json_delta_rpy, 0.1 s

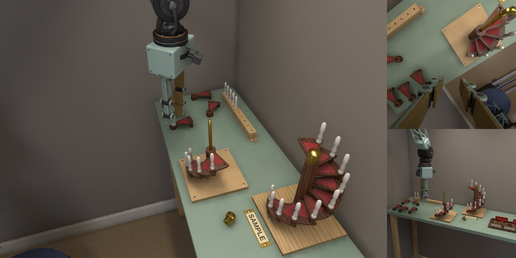R 793 66 165, -6 6 -100, -66 -75 -1, 44. Base. Camera 697 -617 652, 17 76 -63, 96 -27 -7

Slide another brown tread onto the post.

{"arm": {"position": {"x": 0.0, "y": 25.6, "z": -11.8}, "rotation": {"roll": 0.4, "pitch": 0.6, "yaw": 3.5}}}
